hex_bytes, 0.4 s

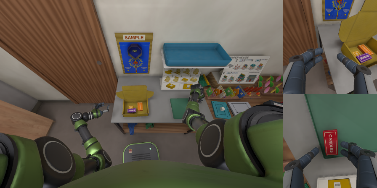R 552 875 467, 5 100 -1, -99 5 10, 55, tips 0 -37 146, 12 36 147, -12 35 146. L -323 772 369, 30 50 81, 94 0 -34, 36, tips 0 27 145, 12 -26 146, -12 -26 147. Base. Head -6 57. Camera 1725, 0 84 54, 100 0 0

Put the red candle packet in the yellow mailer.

7F581685F80080080090A8008008008008008008008008007FC7F77FF800800800B69800800800800800800800800800800800800800800
